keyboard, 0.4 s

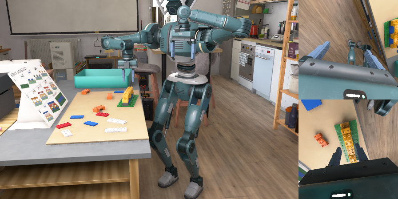R -131 358 1612, 1 100 -1, 100 -1 -9, 44. L 166 185 1382, -1 100 0, -76 -1 65, 110. Base. Camera 487, 0 29 96, 100 2 0

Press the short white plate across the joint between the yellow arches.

R> r5 B 0 1 0.0
